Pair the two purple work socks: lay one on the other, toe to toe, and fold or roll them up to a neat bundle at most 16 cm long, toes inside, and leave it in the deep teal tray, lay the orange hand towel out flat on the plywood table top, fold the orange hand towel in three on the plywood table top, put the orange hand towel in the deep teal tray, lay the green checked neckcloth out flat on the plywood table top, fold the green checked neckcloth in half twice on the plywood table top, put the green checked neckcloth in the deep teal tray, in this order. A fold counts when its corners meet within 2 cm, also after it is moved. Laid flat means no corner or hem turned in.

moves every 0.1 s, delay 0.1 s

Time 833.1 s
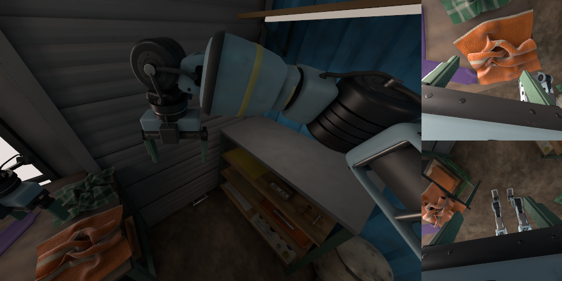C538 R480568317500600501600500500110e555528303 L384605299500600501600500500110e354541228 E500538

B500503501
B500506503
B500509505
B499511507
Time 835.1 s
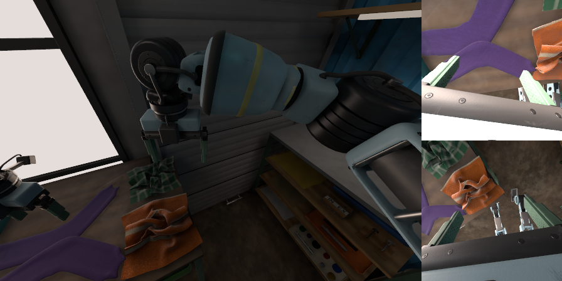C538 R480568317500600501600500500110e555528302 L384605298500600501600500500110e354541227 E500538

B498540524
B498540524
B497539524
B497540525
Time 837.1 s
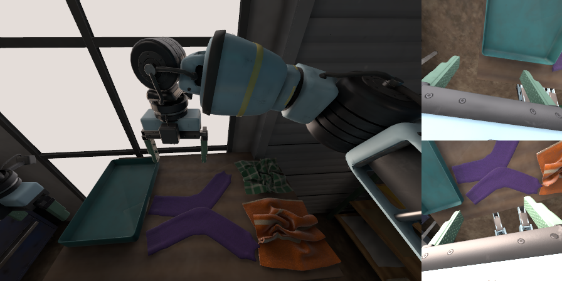C538 R480568317500600501600500500110e555528302 L384605298500600501600500500110e354541227 E500538

B499523514
B499521513
B499519512
B499517510
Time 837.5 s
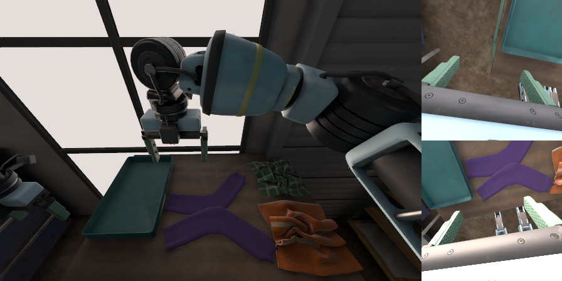C538 R480568317500600501600500500110e555528302 L384605298500600501600500500110e355541227 E500538

B499514509
B499512507
B500510506
B500508504
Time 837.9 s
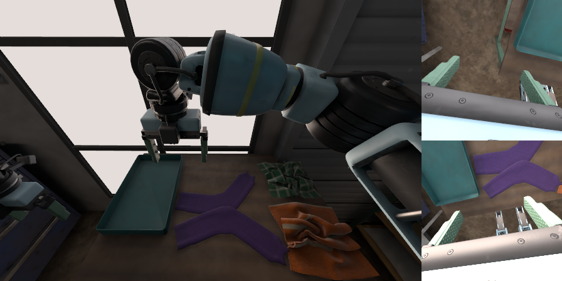C538 R480568317500600501600500500110e555528302 L384605298500600501600500500110e355541227 E500538

B500505503
hold
hold
hold
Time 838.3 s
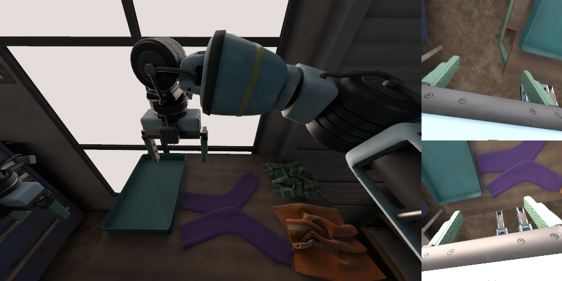C538 R480568317500600501600500500110e556528302 L384605298500600501600500500110e355541227 E500538

hold
hold
hold
L501501500
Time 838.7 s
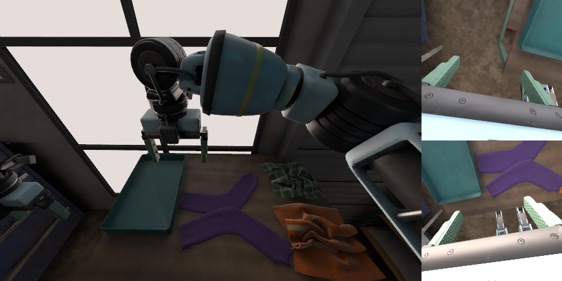C538 R480568317500600501600500500110e555528302 L384605298500600501600500500110e354541227 E500538

L503502500500502499500
L505505501500504498500
L508507502500505497500e499515503
L511509503500507496500e498520505
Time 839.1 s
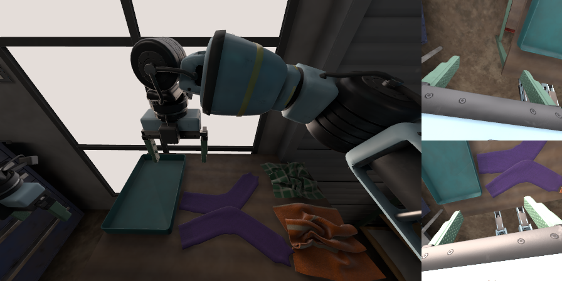C538 R480568317500600501600500500110e555528302 L385606299501600501600499497110e354542228 E500538

L515511504500510495500
L520513505500512494500
L524512508500514494500e501525512
L528512510501516493500e504527518
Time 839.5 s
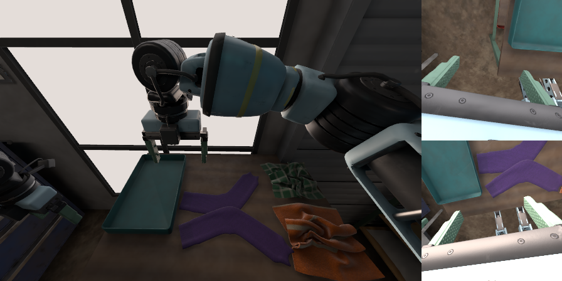C538 R480569317500600501600500500110e555528303 L391611301509600500598491484110e354552231 E500538

L533510512501519494500e505525522
L537509512502521495500e507523525
L540506514503523495500e510520530
L542504513502524496500e512518533
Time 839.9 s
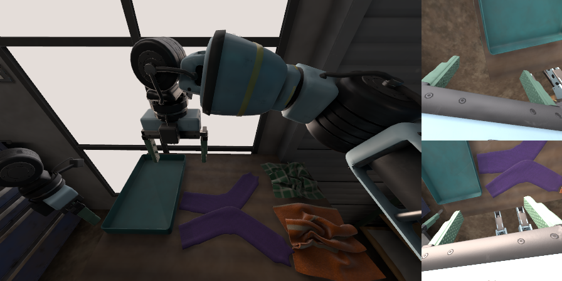C538 R480568317500600501600500500110e555528302 L405615305517599498589484457110e357563240 E500538

L542501513503526498500e515514537
L542499513504526499500e516509537
L541496513504527500500e518503538
L538494511504526502500e519498537
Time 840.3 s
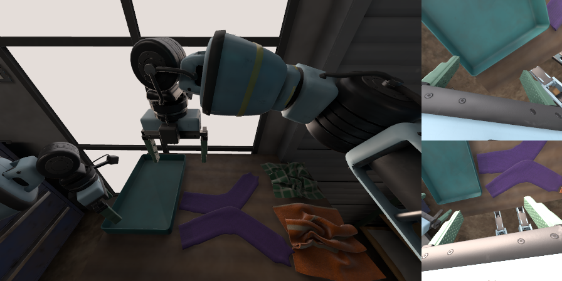C538 R480568317500600501600500500110e555528302 L424616311519598495566484426110e363569255 E500538

L534493510505525503500e519495535
L531493508505524504500e519492533
L526492507504522505500e519489529
L522491507504519506500e518487526
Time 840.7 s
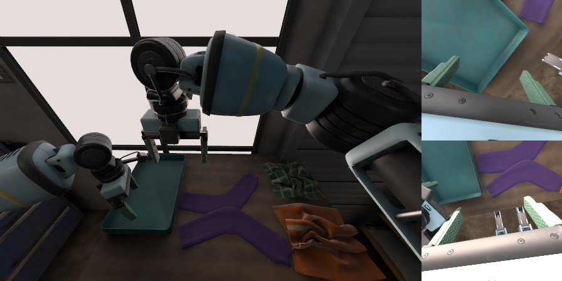C538 R480568317500600501600500500110e555528302 L439613315513599495534491406110e371567270 E500538

L518493506503517506500e516487522
L514495504502514505500e514488518
L510494504503511504500e511490513
L507496502502508503500e508493509
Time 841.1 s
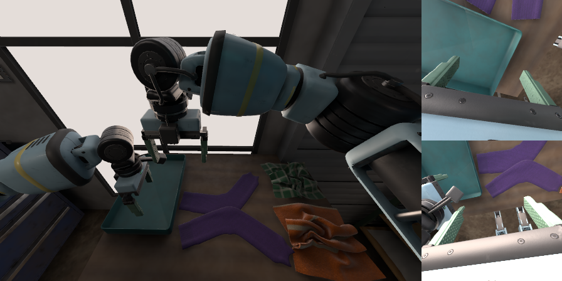C538 R480568317500600501600500500110e555528302 L447610318503600498509498400110e378561281 E500538

L504497501501505502500e505495505
hold
hold
L500501500
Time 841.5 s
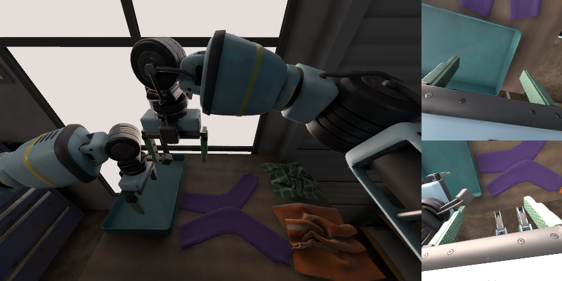C538 R480569317500600501600500500110e555528303 L449609319500600500500500400110e381559283 E500538

hold
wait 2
R499500499499500501500
R497501497497501503500
R495503494496501505500
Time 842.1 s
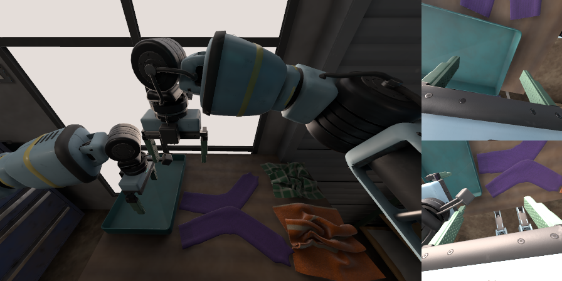C538 R479569317499600500600501500110e555528303 L449609319500600500500500400110e381559283 E500538

R494503492494502506500e507503501
R493503490492503508500e509501501
R491502487491503510500e510505502
R489501485489504512500e511509503
